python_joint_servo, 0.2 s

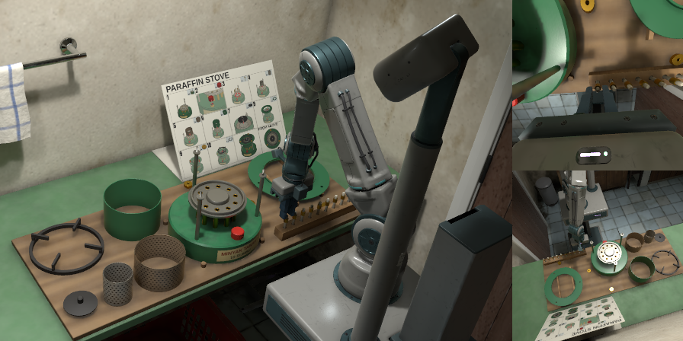R joints -19 31 -29 135 41 22 -46, 407 -38 99, 0 0 -100, 2 -100 0, 18. Torso joints 574. Base. Camera -630 977 1253, 62 -53 -58, -58 -81 12
arm.servo_j([-0.340, 0.533, -0.509, 2.362, 0.707, 0.388, -0.800])
arm.gripper.move(0.018)
torso.move(0.574)
base.move(0.000, 0.000, 0.000)

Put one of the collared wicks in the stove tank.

arm.servo_j([-0.321, 0.544, -0.487, 2.363, 0.724, 0.371, -0.815])
